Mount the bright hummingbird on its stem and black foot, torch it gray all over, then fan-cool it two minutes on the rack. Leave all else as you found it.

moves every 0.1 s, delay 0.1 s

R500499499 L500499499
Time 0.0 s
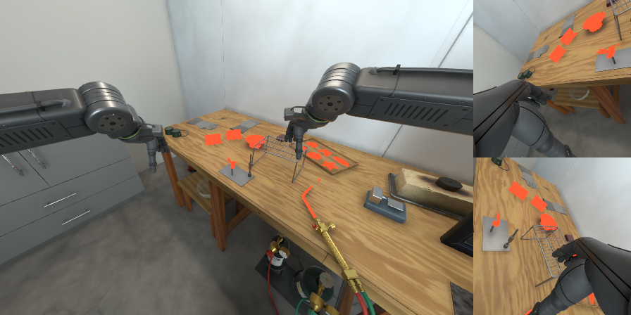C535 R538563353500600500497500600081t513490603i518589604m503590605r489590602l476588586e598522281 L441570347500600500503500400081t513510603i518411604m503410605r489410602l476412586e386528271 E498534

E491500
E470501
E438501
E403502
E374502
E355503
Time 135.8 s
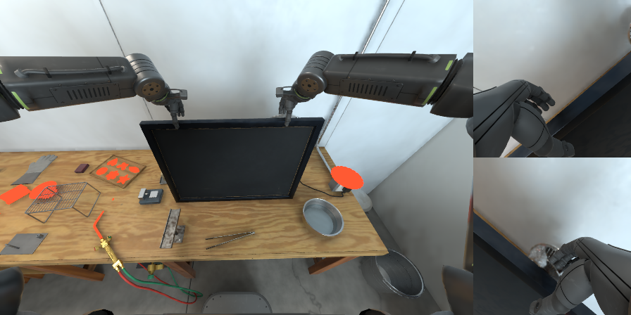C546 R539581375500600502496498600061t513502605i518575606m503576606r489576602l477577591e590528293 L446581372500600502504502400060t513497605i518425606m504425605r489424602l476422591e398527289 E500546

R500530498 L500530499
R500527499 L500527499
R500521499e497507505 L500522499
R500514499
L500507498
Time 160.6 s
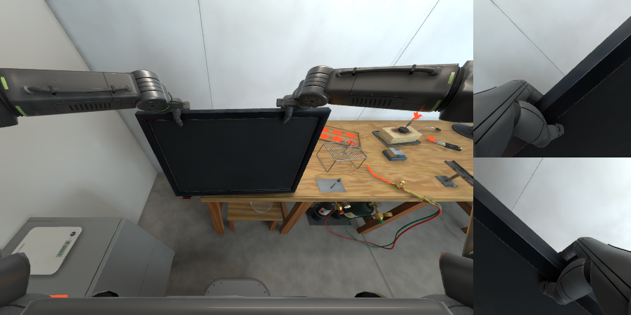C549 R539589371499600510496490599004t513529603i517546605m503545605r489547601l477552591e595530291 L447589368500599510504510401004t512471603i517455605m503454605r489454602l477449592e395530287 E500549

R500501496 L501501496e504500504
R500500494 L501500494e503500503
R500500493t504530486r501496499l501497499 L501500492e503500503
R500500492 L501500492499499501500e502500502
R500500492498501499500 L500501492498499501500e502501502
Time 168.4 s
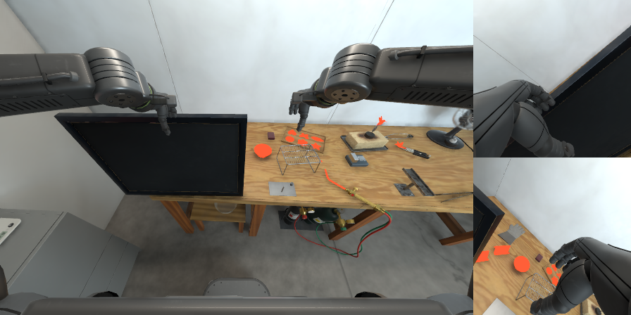C549 R540573350499600509495491599060t512503605i517575605m503576605r489576602l478574592e601523278 L448574347499600509504509400060t513497604i518425605m504424605r489424603l477424591e383526276 E500549

B502434506
B502437505
B501440505
B501444505
R498499498500500500500 B501448505
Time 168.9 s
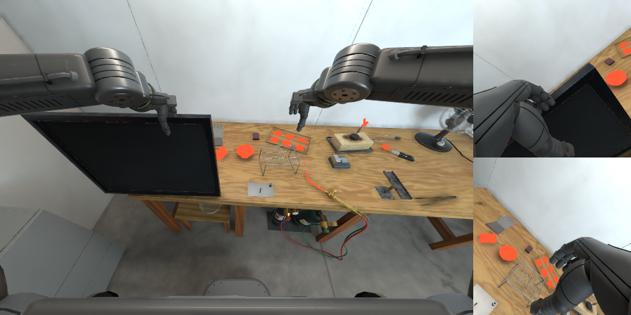C549 R540573350499600509495491599060t512503605i517575605m503576605r489576602l478574592e601523278 L448574347499600509504509400060t513497604i518425605m504424605r489424603l477424591e383526276 E500549

B501453503
B501458503
B501464503
B501471503
B500477502
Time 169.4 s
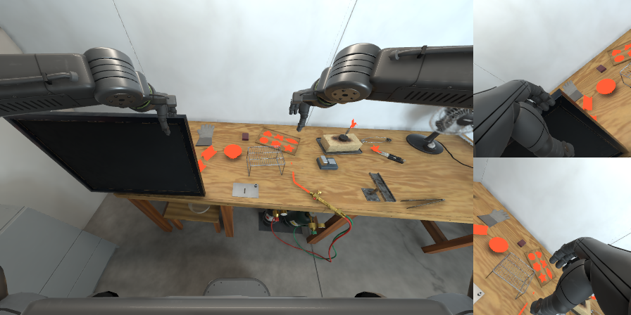C549 R540573350498600509495491599060t512503605i517575605m503576605r489576602l478574592e602523278 L448574347499600509504509400060t513497604i518425605m504424605r489424603l477424591e384526277 E500549

B500484501
B500491501
B502495500
B506492501
B513483502
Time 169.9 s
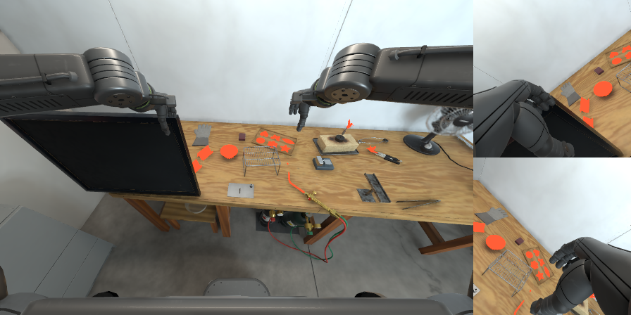C549 R540573350499600509495491599060t512503605i517575605m503576605r489576602l478574592e604523279 L448574347499600509504509400060t513497604i518425605m504424605r489424603l477424591e386526277 E500549

B521472503
B529462503
B535454504
B538449505
B540447505
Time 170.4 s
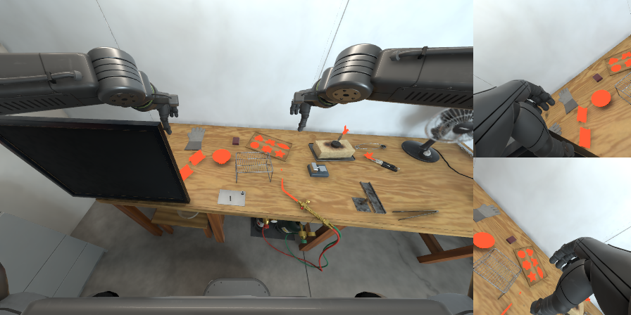C549 R541574350499600509496491600060t512503605i517575605m503576605r489576602l478574592e605523279 L449574347499600509504509400060t513497604i518425605m504424605r489424603l477424591e387526277 E500549

R497498497 B540448505
B538451505
B534455504
B529461503
B522470503
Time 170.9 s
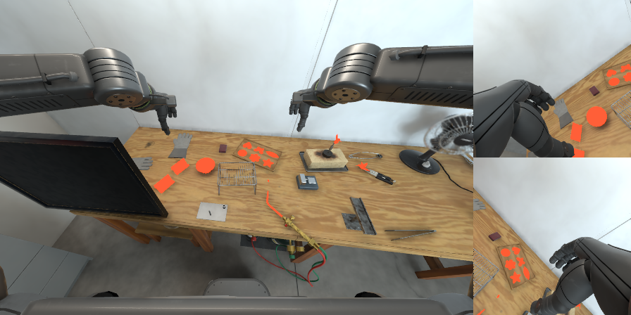C549 R540573349499600509495491600060t512503605i517575605m503576605r489576602l478574592e602523276 L448574346499600509504509400060t513497604i518425605m504424605r489424603l477424591e384526274 E500549

B515481502
B507491501
hold
hold
hold
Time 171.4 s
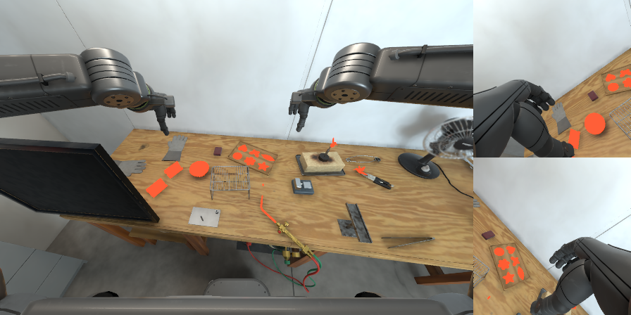C549 R540573349499600509495491599060t512503605i517575605m503576605r489576602l478574592e604523278 L447574346499600509504509400060t513497604i518425605m504424605r489424603l477424591e385527275 E500549

hold
hold
hold
hold
hold
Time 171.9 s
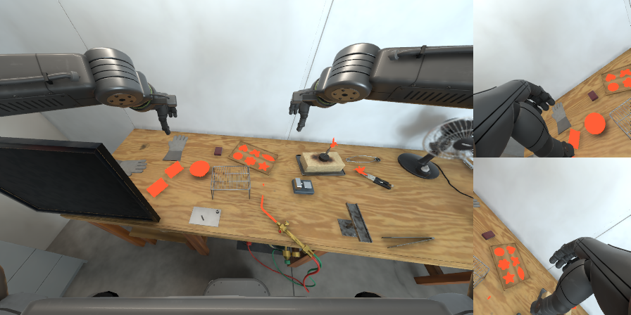C549 R540574350499600509495491600060t512503605i517575605m503576605r489576602l478574592e604523278 L448574347499600509504509400060t513497604i518425605m504424605r489424603l477424591e386526276 E500549

hold
hold
hold
hold
hold
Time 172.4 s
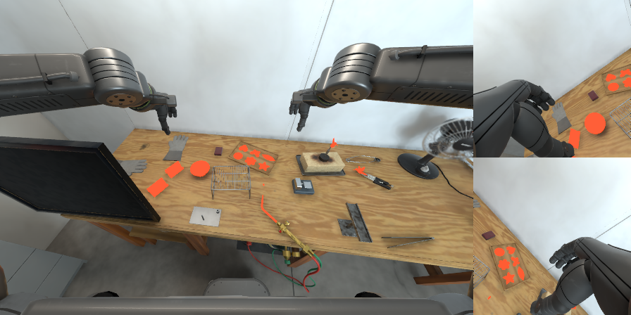C549 R540573350499600509495491599060t512503605i517575605m503576605r489576602l478574592e605523279 L448574347499600509504509400060t513497604i518425605m504424605r489424603l477424591e386526277 E500549

R499500498500499500500
R494502497499496500500
R487507496497491499500e497507509
R478512495495486499500e495512515
R469518493494480499500e493518520
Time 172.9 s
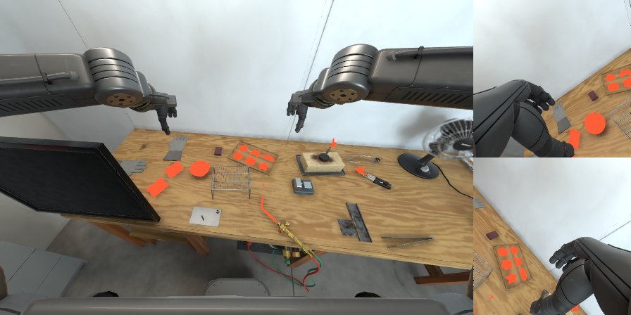C549 R538575349499600507490493599060t512503605i517575605m503576605r489576602l478574592e604523279 L448574347499600509504509400060t513497604i518425605m504424605r489424603l477424591e386526277 E500549

R461522491493473500500e491523524
R452525488493467501500e489530528
R445526484493462504500e488538530
R440526481494458507500e487547531
R436525478496456512500e486556530
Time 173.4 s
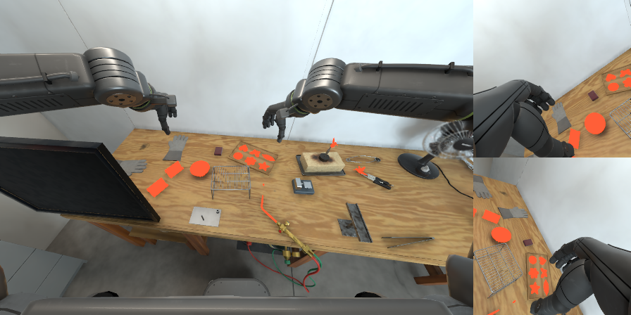C549 R522583345498600497454502589060t512503605i517575605m503576605r489576602l478574592e601532288 L448574347499600509504509400060t513497604i518425605m504424605r489424603l477424591e386526276 E500549

R435522477499454517500e485563527
R436518478502455523500e484572523 Le500500501
R440512480506458528500e483579516
R446507485510464533500e482586508
R456503492514471537500e483589498
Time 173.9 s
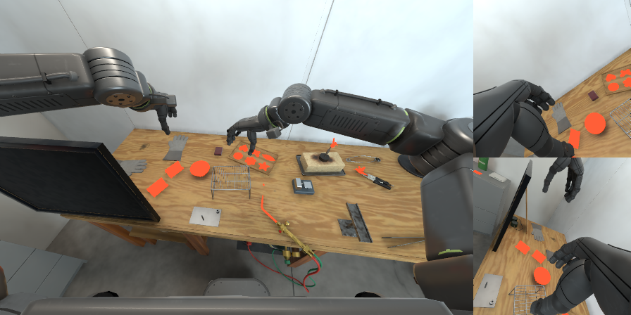C549 R495591336474596490412481543060t512503605i517575605m503576605r489576602l478574592e594561299 L448574347499600509504509400060t513497604i518425605m504424605r489424603l477424591e386526276 E500549

R468502501516480540500e482591488
R481503511518489541500e483590477
R496506520519500540500e483587468
R511513528519509537500e484582459
R525522533518517532500e485576452
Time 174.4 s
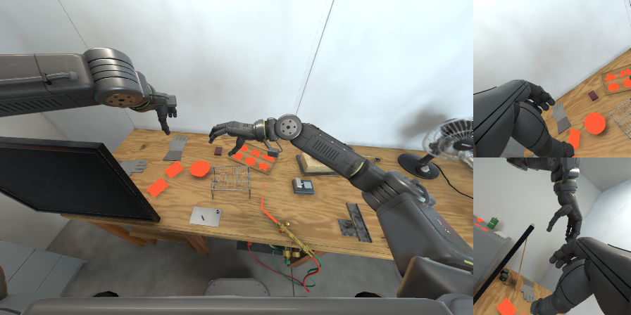C549 R485591339434575500426436520060t512503605i517575605m503576605r489576602l478574592e589588294 L448574346499600509504509400060t513497604i518425605m504424605r489424603l477424591e386526276 E500549

R538532535516524526500
R548541534513528520500
R555548530510530514500
R558552525508531508500e488540446
R557553518505529504500e491531450
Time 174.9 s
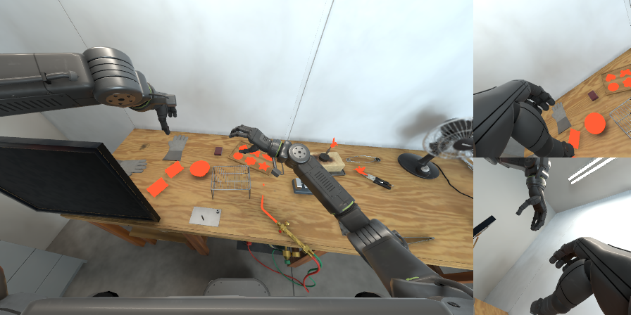C549 R499603354420549535456413523060t512503605i517575605m503576605r489576602l478574592e584613275 L448573347499600509504509400060t513497604i518425605m504424605r489424603l477424591e386526276 E500549

R553550511503526501500e493523456
R546544506501522499500e494518463
R536535502501517498500e495512472
R524524500500511498500e497508482
R514513499e498504491
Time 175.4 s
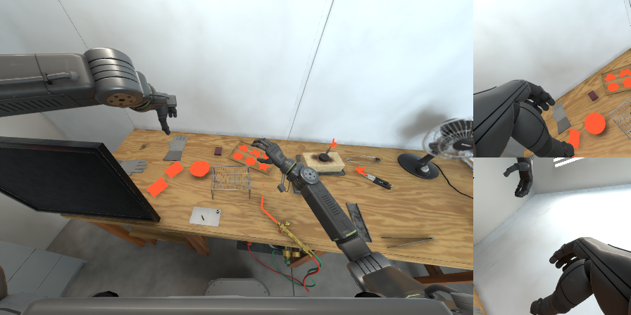C549 R517620359434546559466411532060t512503605i517575605m503576605r489576602l478574592e581623259 L448574347499600509504509400060t513497604i518425605m504424605r489424603l477424591e386526277 E500549

Re499502497
hold
R501500499500501500500
hold
hold
hold
